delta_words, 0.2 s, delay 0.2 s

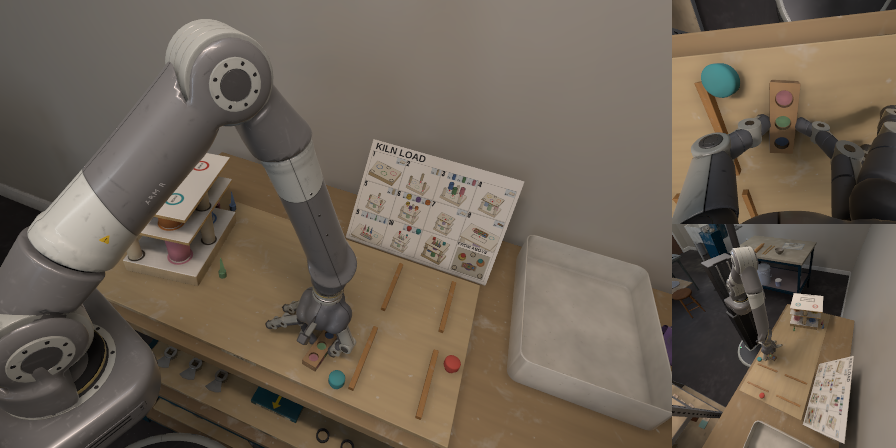R 37 851 531, 0 100 0, -86 0 51, 31, tips 0 -30 175, 30 123 159, 0 25 177, -30 119 162. Base. Camera 1711, 5 67 74, 100 -8 0

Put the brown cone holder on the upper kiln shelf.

R up 20 tipaway 0 close 17t500524491i500487510m500467486r500491507 B500500500
